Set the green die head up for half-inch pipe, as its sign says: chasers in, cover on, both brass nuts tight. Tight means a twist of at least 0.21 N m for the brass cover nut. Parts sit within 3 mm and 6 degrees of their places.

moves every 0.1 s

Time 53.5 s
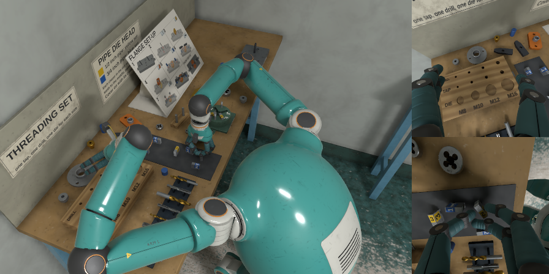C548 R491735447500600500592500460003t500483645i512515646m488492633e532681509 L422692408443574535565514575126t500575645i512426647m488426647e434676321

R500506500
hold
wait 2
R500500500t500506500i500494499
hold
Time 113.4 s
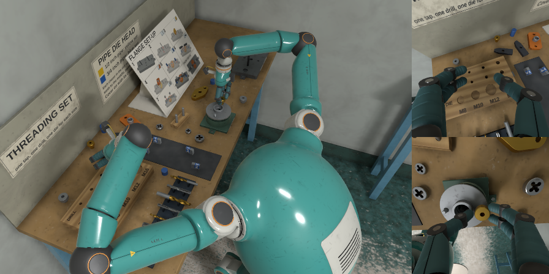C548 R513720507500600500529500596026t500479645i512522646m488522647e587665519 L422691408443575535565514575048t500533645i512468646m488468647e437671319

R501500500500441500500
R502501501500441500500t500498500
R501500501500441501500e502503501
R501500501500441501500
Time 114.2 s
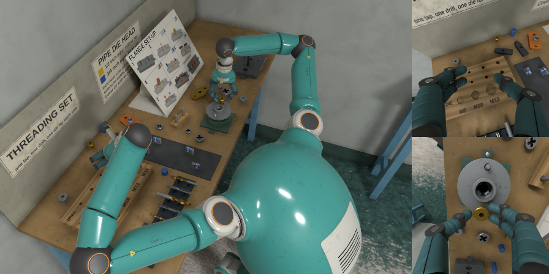C548 R514720507500600500400500508029t500476645i512522646m488523647e587668520 L422692408443575535565514575048t500533645i512468646m488468647e437671319

R500500501500441500500i500501500
R500500502500441500500e499502501
R499500501500441500500
R499500500501441500500
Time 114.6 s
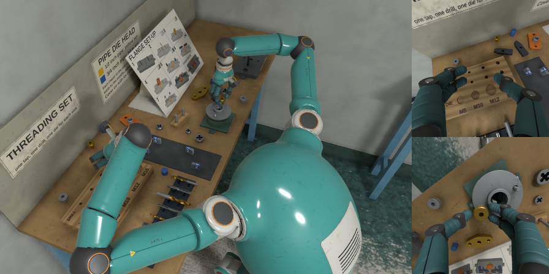C548 R514720508500600500431500428029t500476645i512523647m488523647e587670521 L422691408443575535565514575048t500533645i512468646m488468647e437671319

R499500500501441500500e498503501
R499500501500441500500
R499500501500441500500
R499500500500440500500e498502501
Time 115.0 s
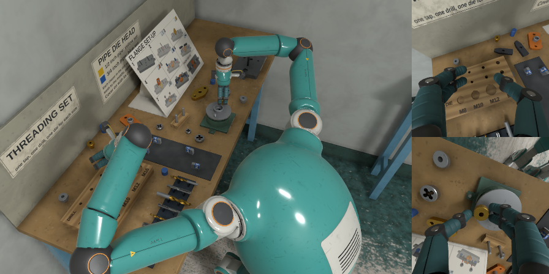C548 R513720508500600500512500401029t500476645i512523647m488523647e586672522 L422691408443575535565514575048t500533645i512468646m488468647e437671319

R499500500500440500500
R499500499500441500500
R500501499500441500500e498503501
R500500499500441501500
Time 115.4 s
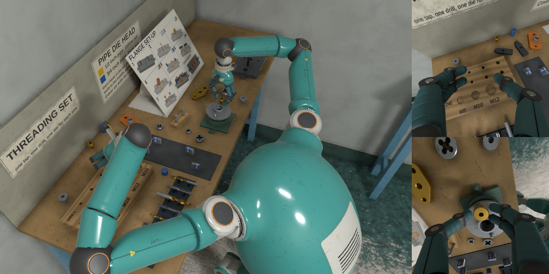C548 R513720508500600500585499447029t500476645i512523647m488523647e585673522 L422692408444575535565514575048t500533645i512468646m488468647e437671319

R500499499500445501500
R500500500501465500500
hold
R499500500500498500500
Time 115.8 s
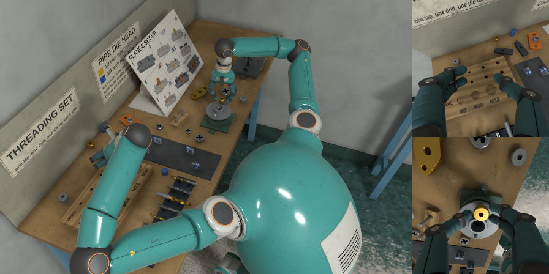C548 R513720507500600500599500486029t500476645i512523647m488523647e585675523 L422692408443575535565514575048t500533645i512468646m488468647e437671319

hold
hold
Rt500504500i500496500m500495500
R500500500500501500500t500505500i500495500
R500500500500502500500m500494500
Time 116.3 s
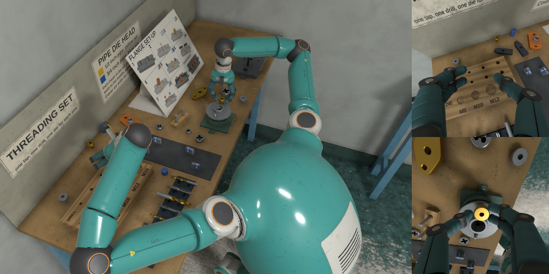C548 R513720507500600500599500486024t500479645i512521647m488520647e585675523 L422692408443575535565514575048t500533645i512468646m488468647e437671319

R500500500500504500500t500505500i500495500m500498500
R500500500500510500500t500503499i500498499m500497499
R500500500500519500500t500509497i500493498m500492497
R500500500500534500500t500513494i500490496m500488495e502494498
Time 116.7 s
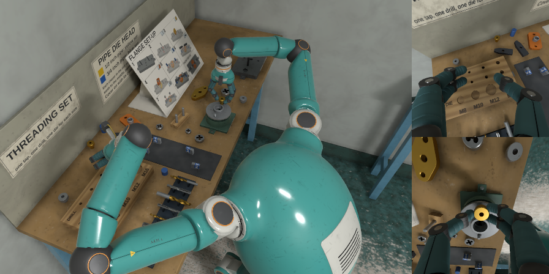C548 R513720507500600500595500470020t500481645i512519646m488518647e585675523 L422692408443575535565514575048t500533645i512468646m488468647e437671319

R500500500500548500500t500510496i500492498m500491497
R501499500500554500500t500511496i500492497m500490497
R501499500500555500500
R501500500499556500500m500491497e502495498
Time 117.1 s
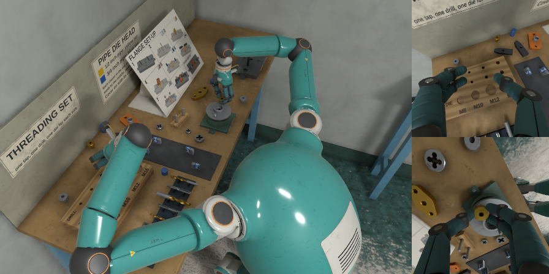C548 R513720508500600500548500412019t500482645i512518646m488517646e585673522 L422692408443575535565514575048t500533645i512468646m488468647e437671319

R501499500499556500500
R501499500500556500500
R501500499500556500500
R501499499500556500500e502495498
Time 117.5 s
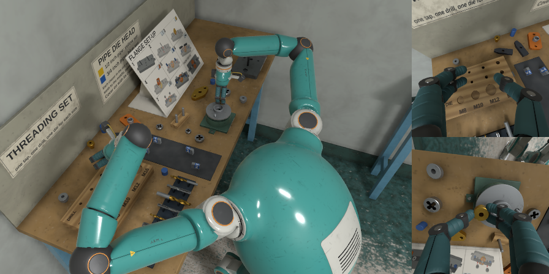C548 R513720508500600500467500406019t500482645i512518646m488517646e586672522 L422692408443575535565514575048t500533645i512468646m488468647e437671319

R501499499500556500500
R501500499499555500500t500512496i500492498m500491497
R501500498499555500500e501495498
R500499498499556500500t500513495m500490497
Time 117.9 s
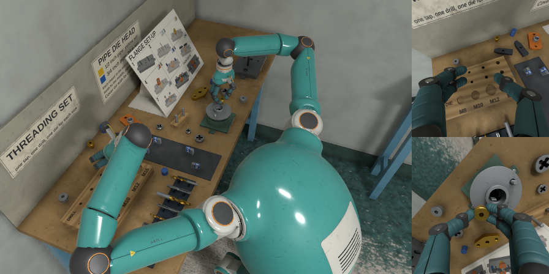C548 R514720508500600500408500461018t500482645i512518646m488517647e587670521 L422691408443575535565514575048t500533645i512468646m488468647e438671319

R500500498500556500500t500514494i500490496m500489496
R500500498500556500500t500516493i500489496m500487495
R500500498500556499500e499495498
R499500498499556500500
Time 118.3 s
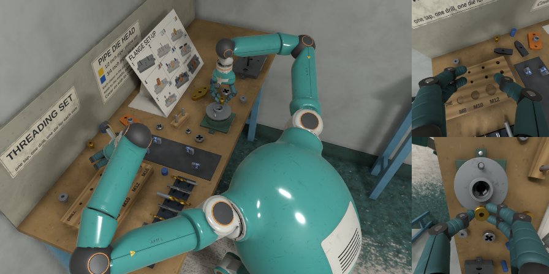C548 R514720507500600500409500542018t500482645i512518646m488517647e587668520 L422692408443575535565514575048t500533645i512468646m488468647e438671319

R499500498499555500500t500515494
R499500498500555500500e500495498
R499500498500556500500
R498499498500556500500
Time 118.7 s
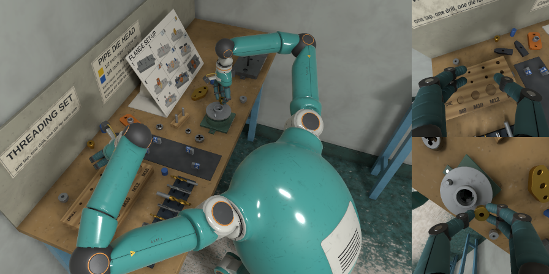C548 R514720507500600500471500596018t500483645i512518646m488518647e587666519 L422692408443575535565514575048t500533645i512468646m488468647e437671319

R498500499499556500500e500495498
R498500499499556500500
R498500499500555500500
R498500500500555500500e500495498
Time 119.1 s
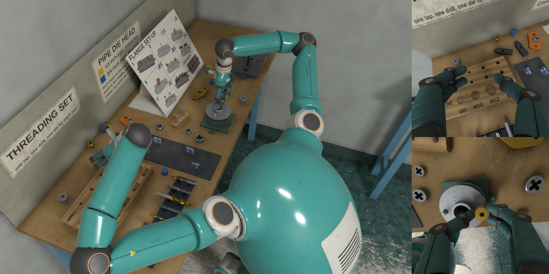C548 R513720507500600500551500586018t500483645i512518646m488518647e587665519 L422691408443575535565514575048t500533645i512468646m488468647e437671319

R499500500499552500500
R499500499499533500500
R499500499500512500500
hold
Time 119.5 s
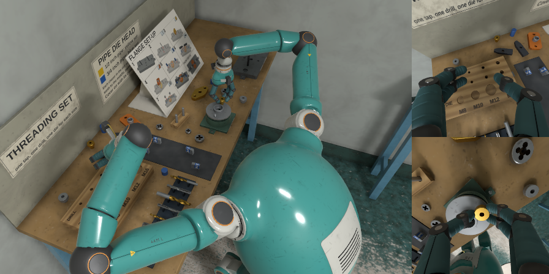C548 R513720507500600500586500550018t500483645i512518646m488518647e587664518 L422692408443575535565514575048t500533645i512468646m488468647e437671319

hold
Rt500511496i500491497m500490497
R500500499500497500500t500504499i500497499m500497499
R500500499500490500500t500499500i500501500m500501500
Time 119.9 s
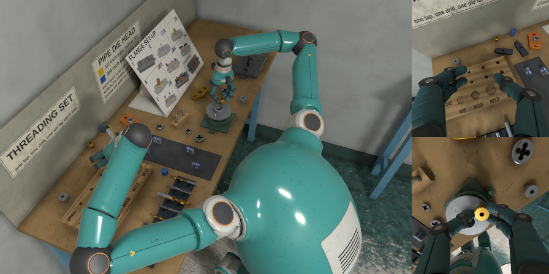C548 R513720507500600500585500553019t500482645i512519646m488518647e587664518 L422692408443575535565514575048t500533645i512468646m488468647e438671319

R500500499500481500500t500498500i500502500m500502500
R500500499500464500500t500497500i500503500m500503500e500500500
R500500500500449500500t500497500m500503500
R500500500500443500500i500501500
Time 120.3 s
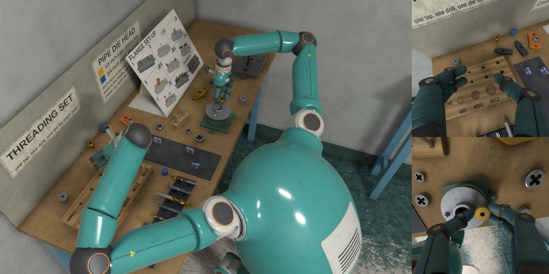C548 R513720507500600500541500591026t500479645i512522647m488522647e587664519 L422692408443575535565514575048t500533645i512468646m488468647e438671319

R501500500500442500500
R501500500500442501500e502503501
R502500500500442501500t500499500m500501500
R501500500501442500500
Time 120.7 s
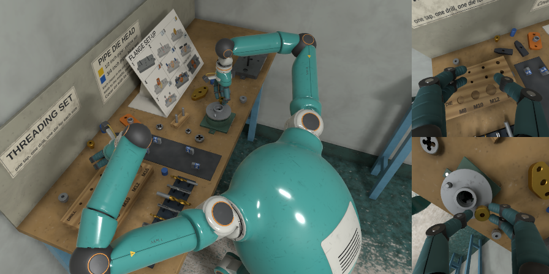C548 R514720507500600500456500590028t500478645i512523647m488523647e587666519 L422691408443575535565514575048t500533645i512468646m488468647e437671319

R501500501501442500500t500499500
R501500501500442500500t500499500e500503501
R501500501500442500500t500499500
R500500501500442500500t500499500
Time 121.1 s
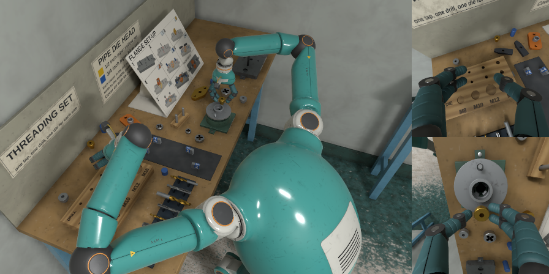C548 R514720507500600500403500524029t500477645i512523647m488523647e587668520 L422691408443575535565514575048t500533645i512468646m488468647e437671319

R500500502500441500500e499502501
R499500502500441500500
R499500501500442500500
R500501500500442500500
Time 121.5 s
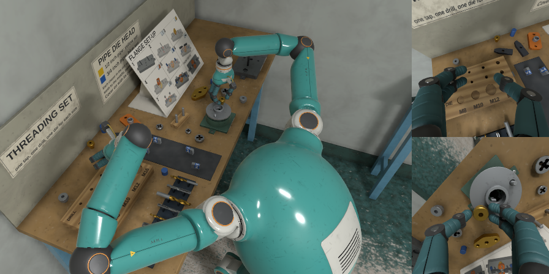C548 R514720508500600500419500441029t500476645i512523647m488523647e587670521 L422691408443575535565514575048t500533645i512468646m488468647e437671319

R500500501500442501500e500503501
R499500501501442501500
R499499500501442500500
R499500500500442500500e497503501
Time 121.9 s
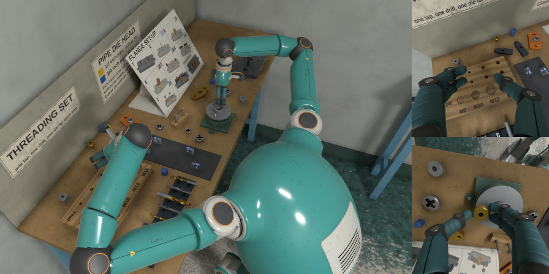C548 R513720508500600500493500400030t500476645i512523647m488523647e586672522 L422692408443575535565514575048t500533645i512468646m488468647e438671319

R499500500500442500500
R499500500500442500500
R499500499500441500500e499502501
R499500499500441501500
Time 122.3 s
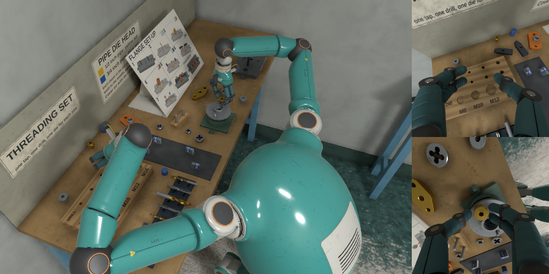C548 R513720508500600500572500431030t500476645i512523647m488523647e585673522 L422691408443575535565514575048t500533645i512468646m488468647e437671319

R499500499501442501500
R500501500501442500500e499503501
R500500499500446500500
R500500499500466500500
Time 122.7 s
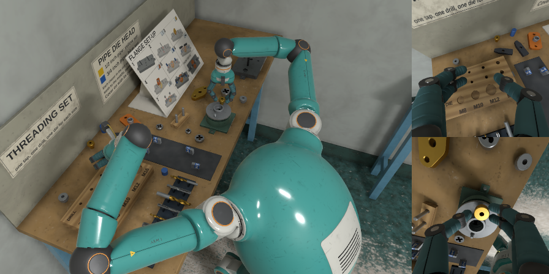C548 R513720507500600500600500504030t500476645i512523647m488523647e585675523 L422692408443575535565514575048t500533645i512468646m488468647e437671319

hold
R500500500500498500500
hold
hold
Rt500504500i500496500m500495500
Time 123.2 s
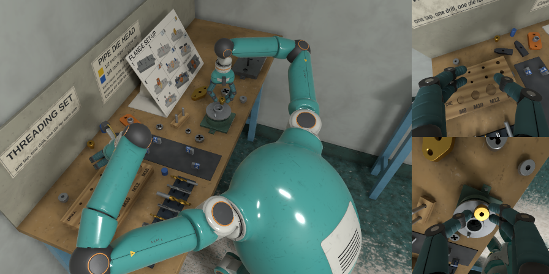C548 R513720507500600500600500509029t500476645i512522647m488523647e585675523 L422691408443575535565514575048t500533645i512468646m488468647e437671319

R500500500500501500500t500505500i500495500m500494500
R500499500500502500500i500495500m500494500
R500499500500504500500t500505500i500499500m500495500
R500500500500510500500t500503499i500496499m500496499
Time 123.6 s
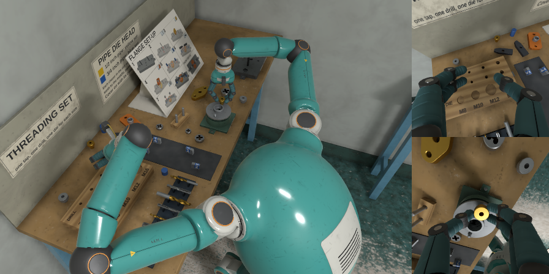C548 R513720507500600500600500504021t500481646i512520647m488518648e585675523 L422691408443575535565514575048t500533645i512468646m488468647e437671319

R500500501500518500500t500509496i500492497m500492497
R500500501500534500500t500514493i500487495m500488494
R500500501500549500500t500514494m500488495e502494498
R500499501500555500500t500515494i500487496m500487495
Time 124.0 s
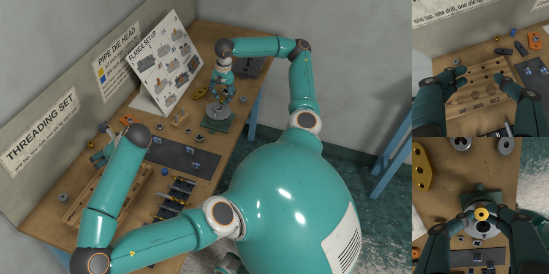C548 R513720508500600500586500449018t500482645i512518646m488517646e585674522 L422691408443575535565514575048t500533645i512468646m488468647e437671319

R501499501500557500500i500488496
R501499501500557500500
R501499500500556500500e502495498
R501499500500556500500
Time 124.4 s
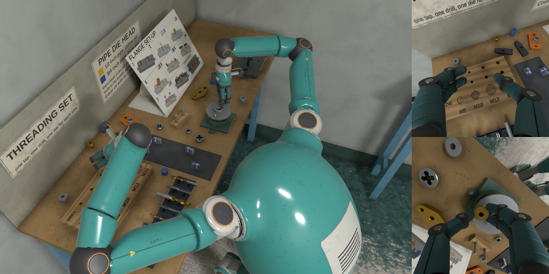C548 R513720508500600500519500402018t500482645i512517646m488517646e586672522 L422692408444575535565514575048t500533645i512468646m488468647e437671319

R501499500499557500500
R501499500499557500500e502495498
R501499499500557500500
R501499499500557500500
